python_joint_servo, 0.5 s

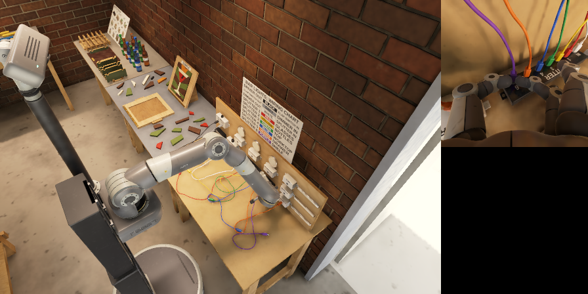R joints 3 79 -29 76 -62 -69 29, 746 -101 907, 44 48 -76, -1 85 53, 5, tips 0 -17 158, 30 93 176, 0 11 160, -30 93 177. Torso joints 987. Base. Camera 19 -713 2280, 38 56 -74, 83 -56 0
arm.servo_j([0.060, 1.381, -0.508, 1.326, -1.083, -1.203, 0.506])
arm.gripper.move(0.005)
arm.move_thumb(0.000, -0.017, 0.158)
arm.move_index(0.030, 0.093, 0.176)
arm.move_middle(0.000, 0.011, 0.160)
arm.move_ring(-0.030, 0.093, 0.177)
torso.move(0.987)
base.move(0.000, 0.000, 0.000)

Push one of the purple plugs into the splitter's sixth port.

arm.servo_j([0.062, 1.394, -0.509, 1.286, -1.096, -1.196, 0.535])
arm.gripper.move(0.000)
arm.move_thumb(0.000, -0.002, 0.149)
arm.move_index(0.030, 0.094, 0.176)
arm.move_middle(0.000, -0.009, 0.148)
arm.move_ring(-0.030, 0.094, 0.177)
